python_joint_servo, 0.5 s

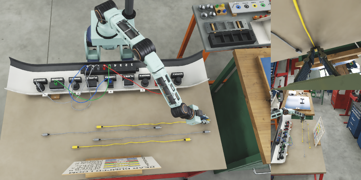R joints -30 73 3 48 52 47 87, 606 543 14, 0 71 -71, -100 -1 0, 14. Torso joints 387. Base. Camera 1012 35 1397, -41 7 -91, 7 100 5
arm.servo_j([-0.522, 1.276, 0.046, 0.830, 0.908, 0.822, 1.517])
arm.gripper.move(0.014)
torso.move(0.387)
base.move(0.000, 0.000, 0.000)

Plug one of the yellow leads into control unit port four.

arm.servo_j([-0.512, 1.228, 0.046, 0.873, 0.904, 0.830, 1.517])
arm.gripper.move(0.000)
